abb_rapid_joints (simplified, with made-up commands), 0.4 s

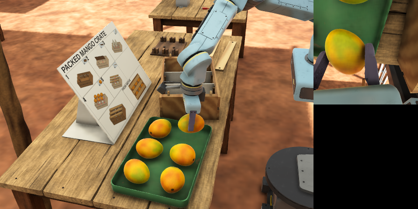R joints -29 66 40 66 -65 69 -145, 526 483 80, 8 3 -100, 31 -95 0, 63. Torso joints 531. Camera 348 1374 708, 25 -80 -54, -96 -28 -4
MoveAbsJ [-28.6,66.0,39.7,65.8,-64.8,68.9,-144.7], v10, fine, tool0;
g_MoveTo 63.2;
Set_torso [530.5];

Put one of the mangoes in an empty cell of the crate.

MoveAbsJ [-22.1,56.2,39.6,72.2,-60.7,73.5,-127.5], v300, fine, tool0;
g_MoveTo 62.3;
